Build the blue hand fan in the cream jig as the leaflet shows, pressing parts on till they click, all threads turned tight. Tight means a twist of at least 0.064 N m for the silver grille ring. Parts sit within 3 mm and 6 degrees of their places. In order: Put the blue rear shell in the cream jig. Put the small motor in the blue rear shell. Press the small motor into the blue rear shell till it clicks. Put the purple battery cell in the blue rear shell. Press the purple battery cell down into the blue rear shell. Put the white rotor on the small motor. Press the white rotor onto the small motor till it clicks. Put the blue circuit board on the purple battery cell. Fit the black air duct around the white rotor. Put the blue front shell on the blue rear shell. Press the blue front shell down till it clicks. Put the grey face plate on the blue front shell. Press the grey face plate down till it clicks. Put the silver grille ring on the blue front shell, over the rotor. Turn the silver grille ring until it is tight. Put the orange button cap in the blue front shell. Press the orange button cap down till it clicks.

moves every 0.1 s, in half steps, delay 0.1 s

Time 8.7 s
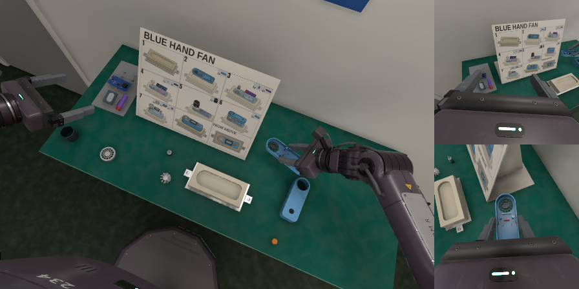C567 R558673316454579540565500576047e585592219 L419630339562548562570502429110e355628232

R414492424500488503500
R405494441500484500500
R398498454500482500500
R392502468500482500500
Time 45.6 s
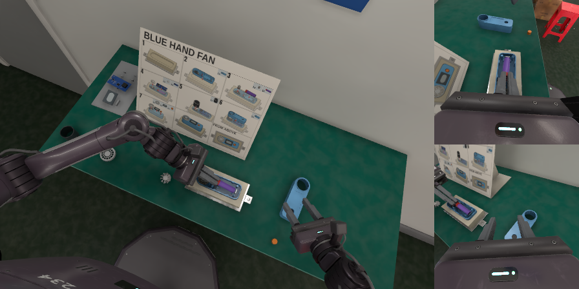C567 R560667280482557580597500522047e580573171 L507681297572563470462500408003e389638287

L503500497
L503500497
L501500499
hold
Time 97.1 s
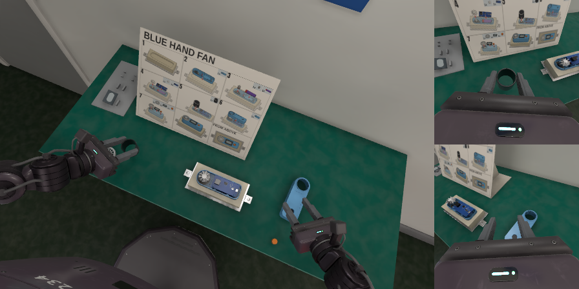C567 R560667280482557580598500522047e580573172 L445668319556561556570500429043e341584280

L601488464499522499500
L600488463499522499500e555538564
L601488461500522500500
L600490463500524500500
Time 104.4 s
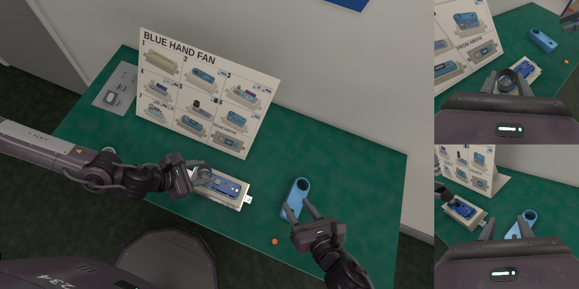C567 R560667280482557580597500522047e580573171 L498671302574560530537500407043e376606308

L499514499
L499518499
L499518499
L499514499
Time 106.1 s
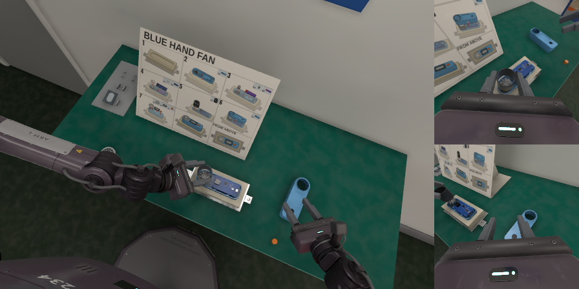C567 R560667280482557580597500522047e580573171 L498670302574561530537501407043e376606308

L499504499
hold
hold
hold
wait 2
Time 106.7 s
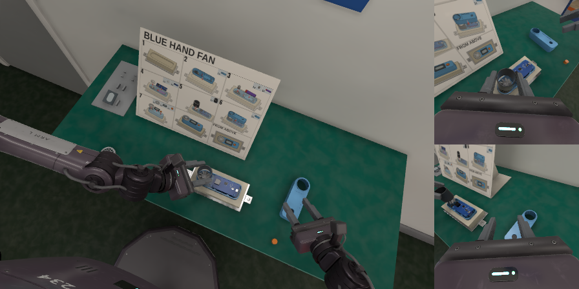C567 R560667280482557580597500522047e580573171 L498671302574561530537501407043e377606308

hold
L497502497499500499500
L496504496
L496510498
L497514500
L499518499
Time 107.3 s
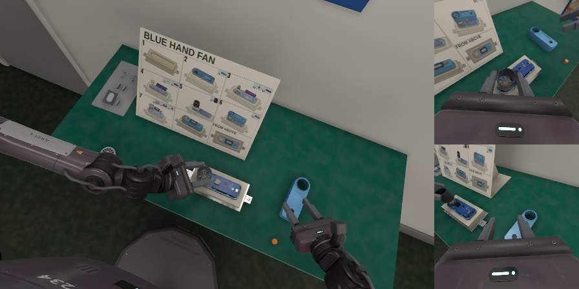C567 R560667280482557580597500522047e580573171 L498673301574561529537500407043e376607308

L499518499
L499516499
L499512499
L497508497
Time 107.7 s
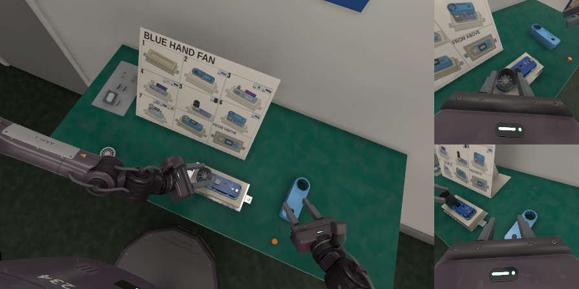C567 R560667280482557580597500522047e580573171 L498677302574561530537500407043e378608308

L497504497
L499502499
hold
hold
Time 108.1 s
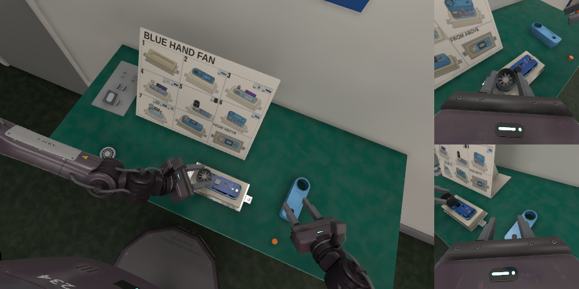C567 R560667280482557580597500522047e580573171 L498678301574561530537500407043e378609308

hold
L496500501
L494502503
L496506501
L496510498
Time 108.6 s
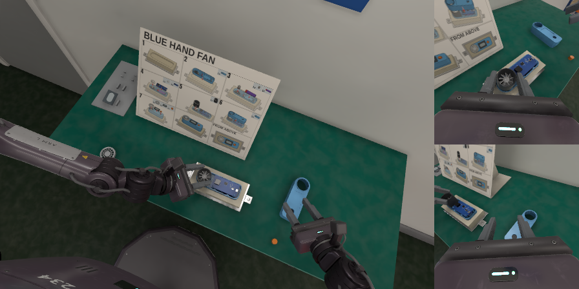C567 R560667280482557580597500522047e580573171 L498679302574561530537500407043e378609308

L496510498
L497508500500500500510
L499504499500500500508
hold
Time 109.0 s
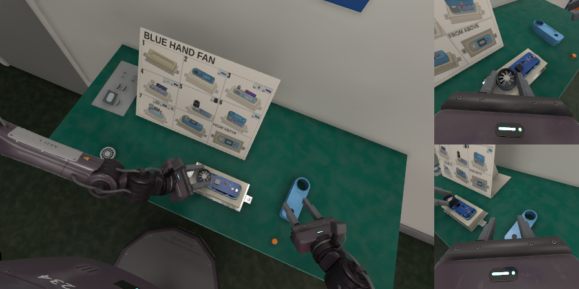C567 R560667280482557580597500522047e580573171 L498681302574561529537500407043e378610307

hold
hold
hold
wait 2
R500502500500508500500 L497478500
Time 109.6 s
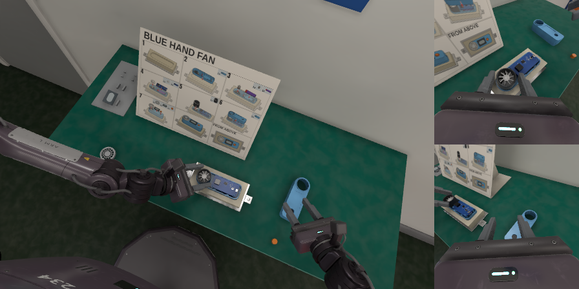C567 R560667280482557580597500522047e580573171 L498681302574561529537500407051e378610307

R504506502500514500516 L494454500500500500492
R506512503500522500500 L484444504
R508516503500530500500 L471446511
R508518503500532500500 L450460520
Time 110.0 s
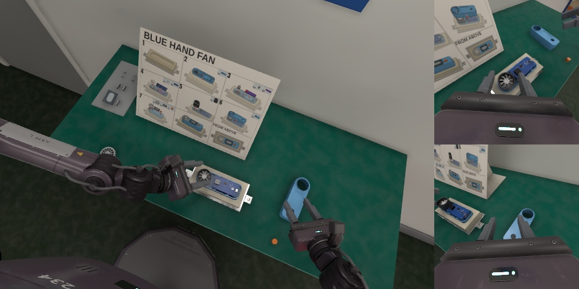C567 R561669280490557581599501512047e580575172 L497673302574561530537500407051e375606307

R510520502499534499500 L429474527
R511520503500534497500 L413484533
R511520500501534499500 L404488539
R511518500500534500500 L407490536
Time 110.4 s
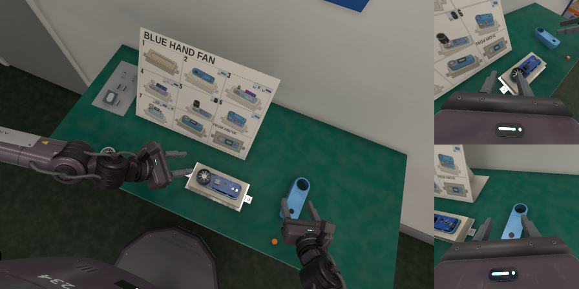C567 R564674281511557581599500487063e582581177 L482666308574561530537500407043e359596301

R511518500500532500500 L420492529
R511518500500528500500 L441494523
R509516497500524500500 L464496515
R506510497500518500500 L484498507
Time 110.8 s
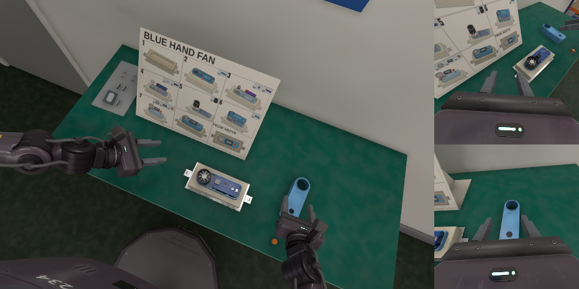C567 R566678281530557576593500464063e584589183 L465665315574561529537500407043e346587288

R503506500500512500500
hold
hold
L499498499
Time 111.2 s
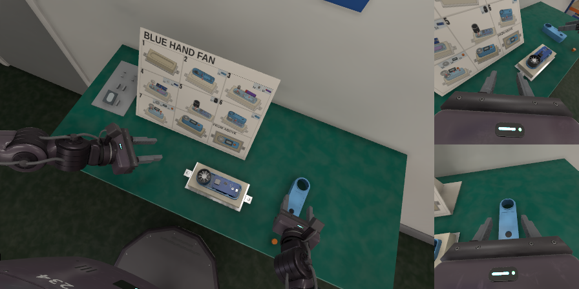C567 R567680281537557573589501455063e584593185 L463665316574561529537500407043e345586287

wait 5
R501498499
L500500497
hold
hold
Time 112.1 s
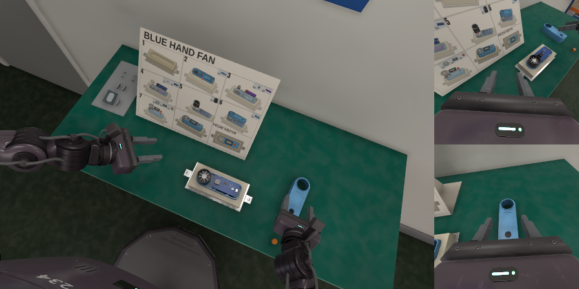C567 R568680281537557573589501455063e584592185 L463664316574561529537500407043e345586287

hold
R503494503
R505490509500502500500
R511500517501504499500
R515518524500506497500e504518530
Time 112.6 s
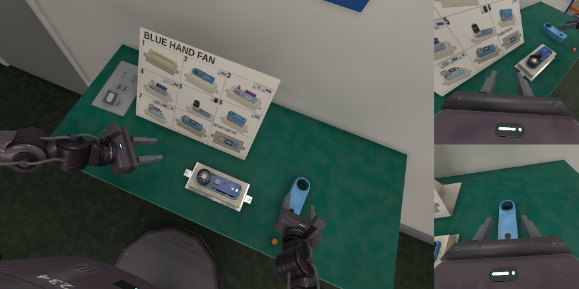C567 R569679282537557573589500454063e584592185 L463665316574561529537500407043e345586287

R514534523
R508544517500502500500 L500498500
R504542504
R501528499
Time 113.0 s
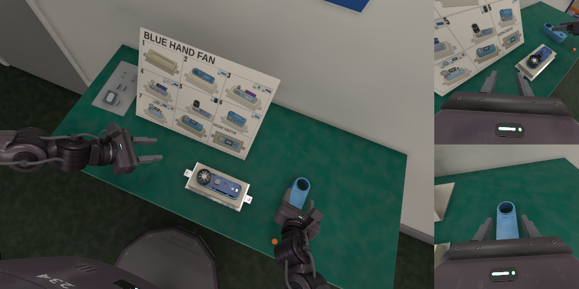C567 R571686288540557572588500452063e584597192 L463665316574561529537500407043e345586287

R497514497
hold
R499498499
R499498499500500500481
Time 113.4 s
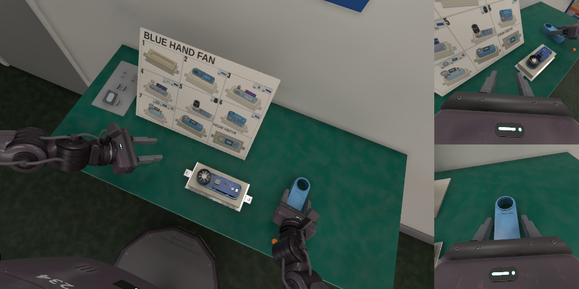C567 R572690288540557572588500452063e583600193 L463664316574561529537500407043e345586287

hold
hold
hold
hold
hold
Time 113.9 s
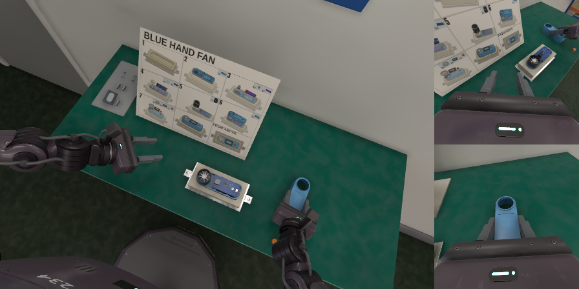C567 R571690288540557572588500452049e583600193 L463664316574561529537500407043e345586287

R499498499500500500494
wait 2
R501478499
R499456499
R494442500500496500500
R486438502500492500500
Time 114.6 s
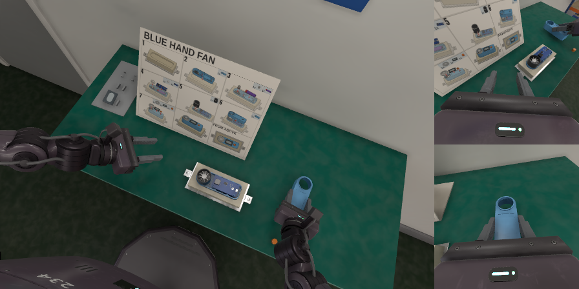C567 R571684288539557572588500452049e584597191 L463664316574561529537500407043e345586287

R476452504500484500500
R469470508500476500500
R459484509500470500500
R452490510500466500500
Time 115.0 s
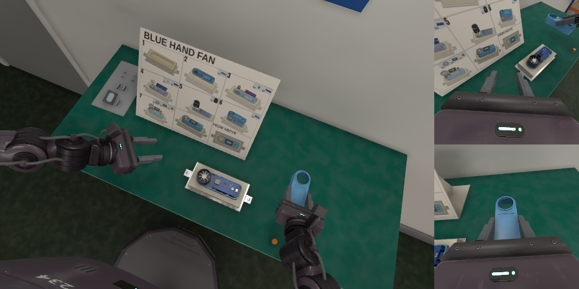C567 R566675289529558577594499465049e584590186 L463664316574561529537500407043e345586287

R450490509500464500500
R450488509500464500500
R450488509500464500500
R450490509501464501500
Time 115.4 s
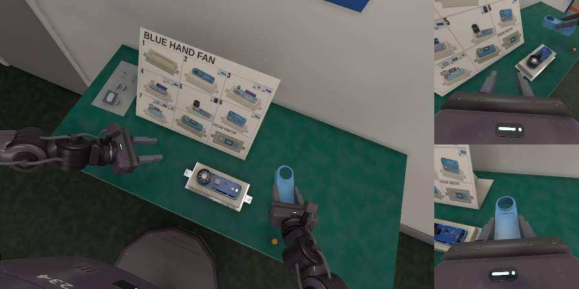C567 R555673291507558581600499491049e584587184 L463664316574561529537500407043e345586287

R449490507501462501500
R449490507500464500500
R450488506500464500500
R450490506500464500500
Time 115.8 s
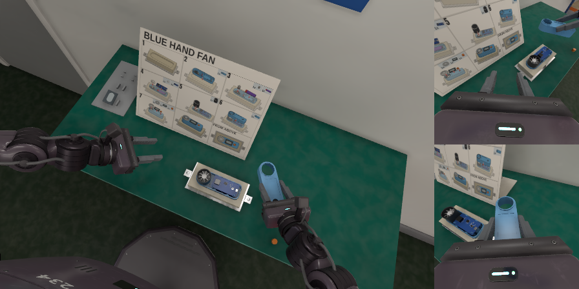C567 R544671293485557580598500519049e584586183 L463664316574561529537500407043e345586287

R450490506500464500500
R449488504500464500500
R450488503500464500500
R452488504500464500500
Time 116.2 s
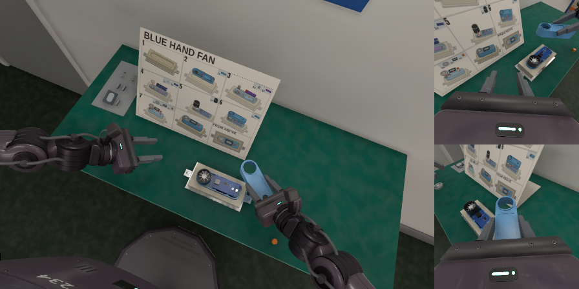C567 R533669295463557573589500545049e585587186 L463664316574561529537500407043e345586287

R452490504500464500500
R453490503500464500500
R453490503500464500500e506506541
R452488502500464500500e505508545
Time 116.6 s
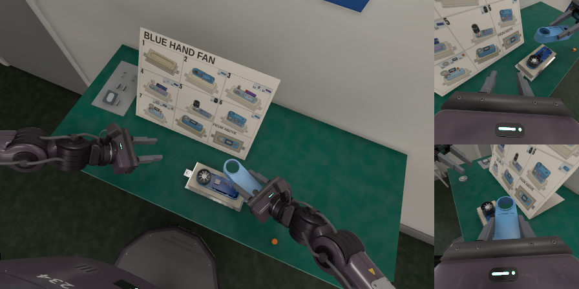C567 R523667296444557560573500568049e586589191 L463664316574561529537500407043e345586287

R452488502500464500500
R453490500499466499500
R458490502500468500500
R462494500500472500500
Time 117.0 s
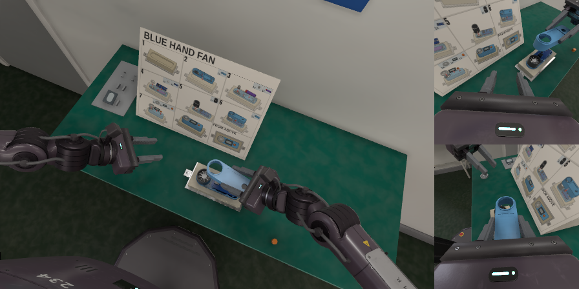C567 R512665297431558543552500585049e586591201 L463664316574561529537500407043e345586287

R472508499500478500500
R482522498500486500500
R492528497500492500500
R497526497
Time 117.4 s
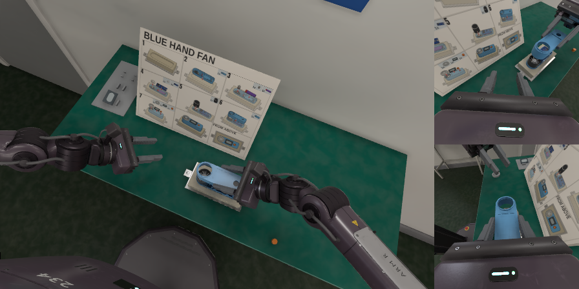C567 R507668297425558532539500592049e585594210 L463664316574561529537500407043e345586287

R501520499
R499512499
hold
hold
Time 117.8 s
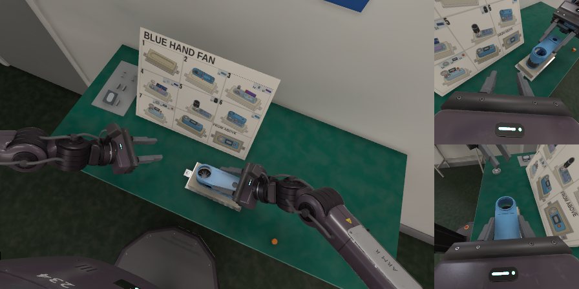C567 R507672297425558532539500592049e585596212 L463664316574561529537500407043e345586287

R501498499
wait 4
R499508499
R500516497500502503500
R500516497
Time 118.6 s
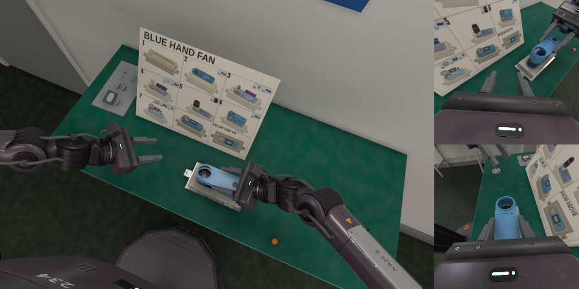C567 R507672297425558532539500592049e585596212 L463664316574561529537500407043e345586287

R500514497
hold
hold
hold
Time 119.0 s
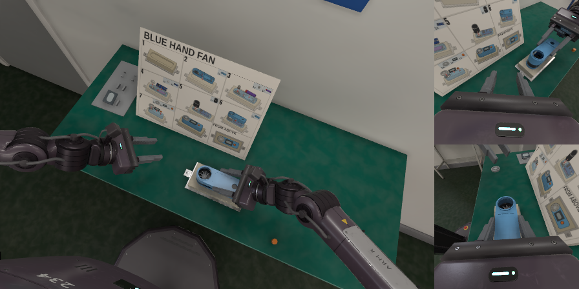C567 R507675297424557532540501592049e584598212 L463664316574561529537500407043e345586287

R499508499
R499516499
R499520499
R500518497500500500510
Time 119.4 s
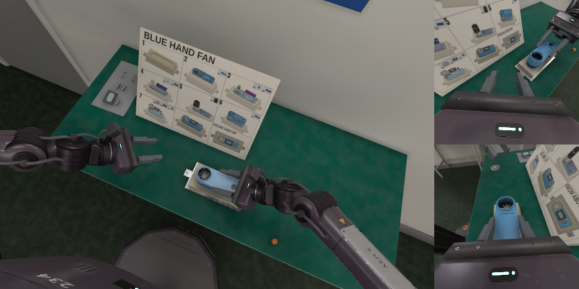C567 R507678297424557532539500592049e584598213 L463664316574561529537500407043e345586287

R500510497500500500509
hold
hold
R499496499
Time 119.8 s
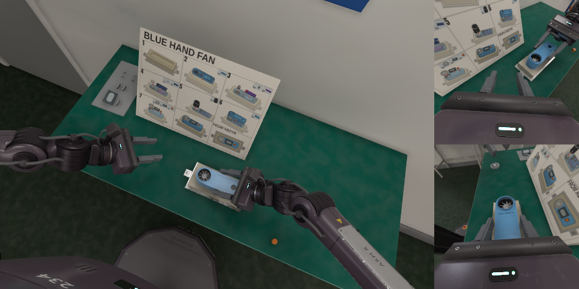C567 R507680297424557532539501592058e584600213 L463664316574561529537500407043e345586287

R499480499
R501466499
R500474497
R500490497
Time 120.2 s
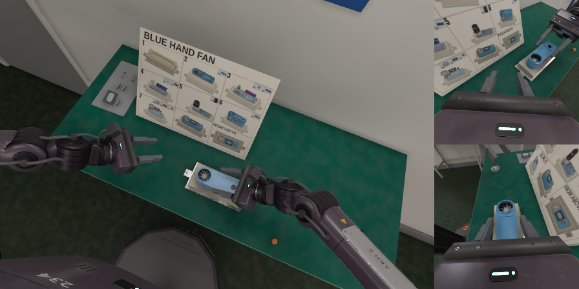C567 R507676297424557532540500592058e584598212 L463664316574561529537500407043e345586287

hold
R501498499501500499472
hold
hold
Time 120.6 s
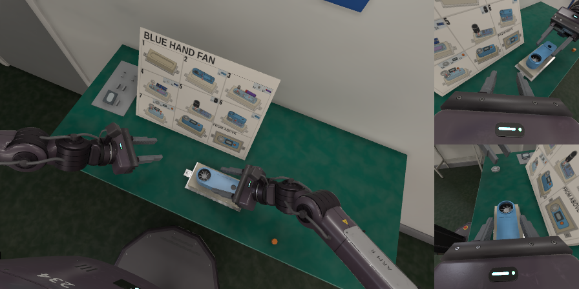C567 R507675297425557532539500592058e584597212 L463664316574561529537500407043e345586287

hold
hold
hold
R499500499
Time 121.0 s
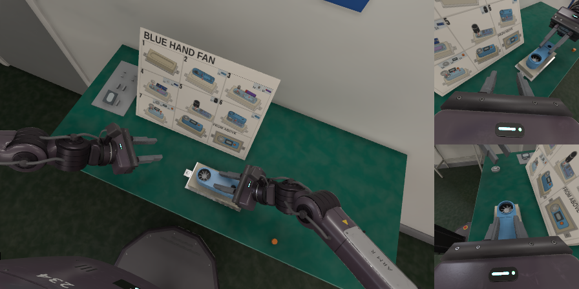C567 R507675297425557532539500592030e584597212 L463664316574561529537500407043e345586287

R500506497
R502514496
R502518496
R503524492
R504530490497500500500
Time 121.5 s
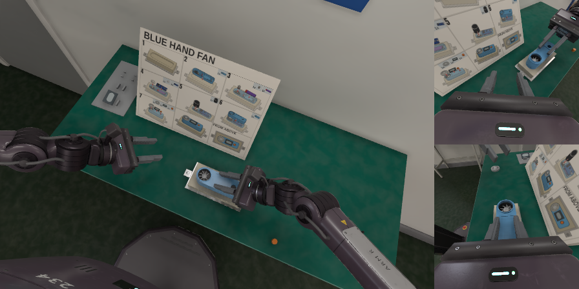C567 R507676297424556533539499592030e584598212 L463664316574561529537500407043e345586287

R504534490
R504534490
hold
hold
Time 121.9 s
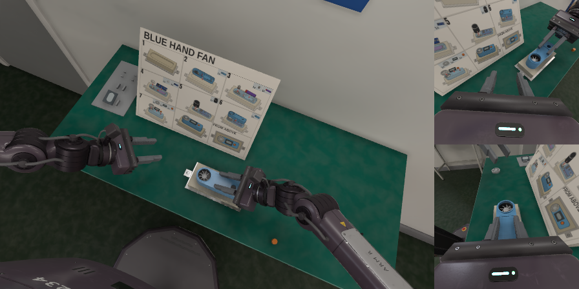C567 R507677297423554534539498592030e584599212 L463664316574561529537500407043e345586287

R505512487 L491498514497504506500
R505492487 L477498531497510511514
R506474489494502494500 L462496547495516518500
R507458490499504496519 L449494557494520522500
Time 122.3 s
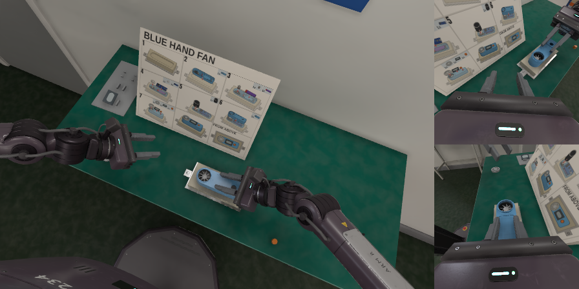C567 R508676296424556533540500592030e584598211 L461665320572564526534500406043e345585286

R522466485500510497500 L440496562494520525500
R539484480500518500500 L439502566495520527500
R557496473499528501500 L442508569495522527500e527492543
R569498468500534500500 L442514569495524527500
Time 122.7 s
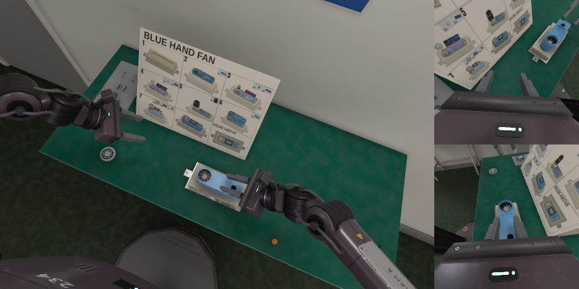C567 R513670293428557539547500588030e586593203 L448664333562577513519501402057e346582288

R572496465500536500500 L442520569498524527500
R573496464500536500500 L439526569499522528500
R573496464500534500500 L439530569501522527500
R573496464501536501500 L439534569502522528500
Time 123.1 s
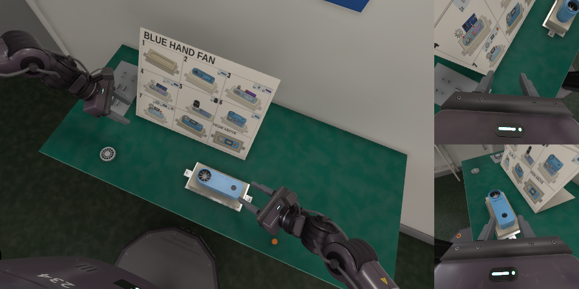C567 R529669286441557556569500572049e585585186 L435669349546589501501500400057e354581298

R574498465500536500500 L440540571504522527500
R576498464500536500500 L442544569504522527500
R574496462500536500500 L446542562504520524500
R573496461500536500500e480472458 L455536554505516520500
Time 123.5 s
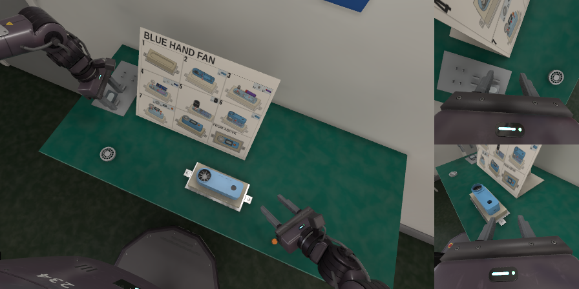C567 R545669279458557570586500551049e581576174 L422677365528596495484500401057e367582309

R574496462501536499500 L465526539505512514500
R574496462501536499500 L478516524504508510500
R575498459500534500500 L488508508
R574498462500534500500 L496502501
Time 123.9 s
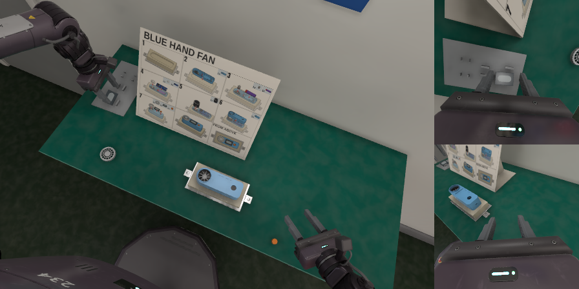C567 R562668270479557579597500525049e576570165 L415683374516599496474500403057e377583315

R569498465500532500500
R557498467500528500500
R542496477500520500500
R524498485500514500500
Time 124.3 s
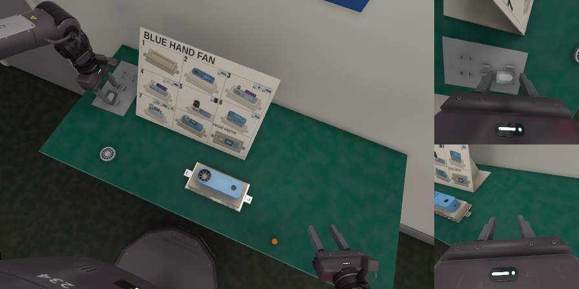C567 R577668263498557582600500502049e573566162 L414684375516599496474500403057e377583315

R510498493
hold
hold
hold
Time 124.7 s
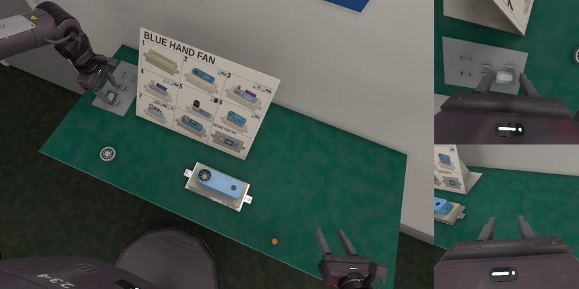C567 R581667261503557582600500496049e573565161 L414684375516599496474500403057e377583315

L501510499
L503524497501500501500
L504534496
L503538497
L501530499
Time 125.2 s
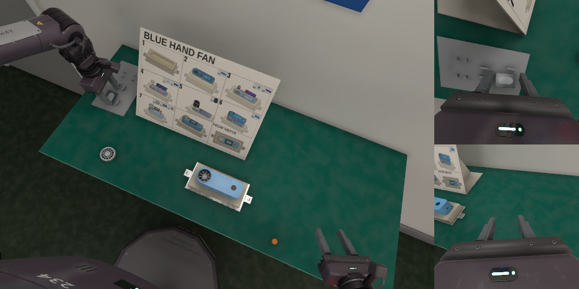C567 R581667261503557582600500496049e573565161 L415689375515599496474500403057e379586315

L500518497
L500508497
hold
L499498499
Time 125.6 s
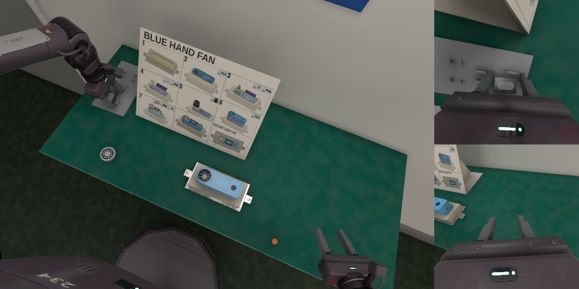C567 R581667261503557582600500496049e573565161 L415694375515599496474500403057e381588316

L499498499500500500488
hold
hold
hold
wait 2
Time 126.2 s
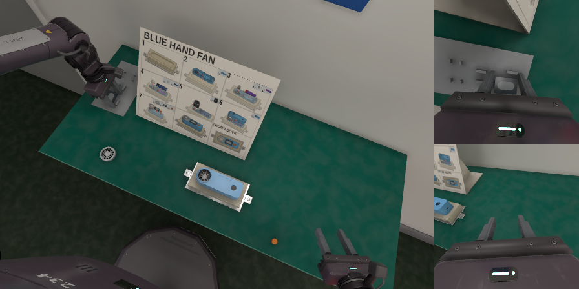C567 R581667261503557582600500496049e573565161 L415693375515599496474500403050e381588316

L499498499500500500494
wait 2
L500478497
L500454497500498500500
L504440490500496500500
L513438479499494499500
